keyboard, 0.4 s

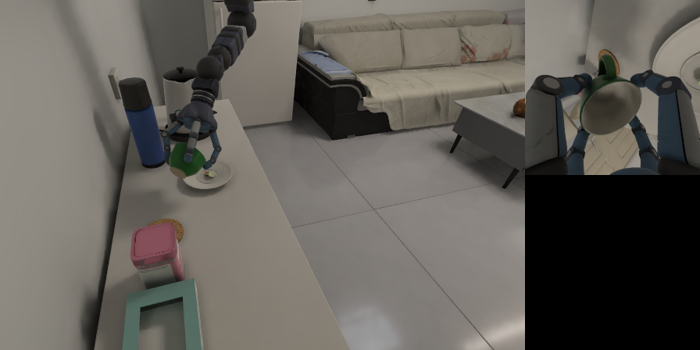R -182 401 573, -17 66 -73, 95 32 6, 79, tips 0 -50 146, 47 -1 146, 0 45 146, -48 -1 146. Base. Camera 522, 1 61 79, 100 -1 0

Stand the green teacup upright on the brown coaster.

> a7 r6 s19 i3 e10 l13 x15
